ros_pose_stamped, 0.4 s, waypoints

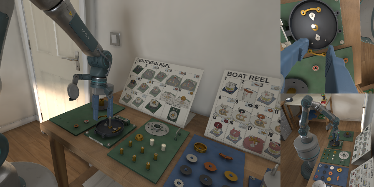R 272 -314 61, -14 9 -99, -13 99 11, 46. Base. Camera -368 -244 431, 86 -35 -37, -35 -93 7
pose: {position: {x: 0.2725, y: -0.3140, z: 0.0613}, orientation: {x: 0.066, y: -0.994, z: -0.050, w: 0.069}}
gripper: {position: 0.0461}
base: {forward: 0.0000, left: 0.0000, turn_left: 0.000}

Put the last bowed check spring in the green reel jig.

pose: {position: {x: 0.2435, y: -0.3266, z: 0.0579}, orientation: {x: 0.281, y: -0.956, z: -0.034, w: 0.081}}
gripper: {position: 0.0442}
base: {forward: 0.0000, left: 0.0001, turn_left: 0.000}
